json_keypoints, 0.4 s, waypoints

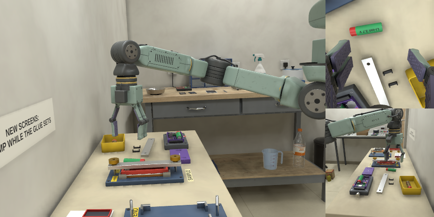R 809 44 92, 2 2 -100, 97 -25 2, 82. Base. Camera 596 900 314, 12 -98 -17, -99 -11 -4
{"arm": {"points": [806.1, 41.7, 212.4, 759.7, 56.9, 91.5, 858.4, 31.5, 93.4]}, "base": [0.0, 0.0, 0.000]}

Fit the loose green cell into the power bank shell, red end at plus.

{"arm": {"points": [793.8, 67.7, 183.0, 742.4, 71.3, 63.3, 844.1, 64.0, 62.8]}, "base": [0.0, 0.1, 0.000]}
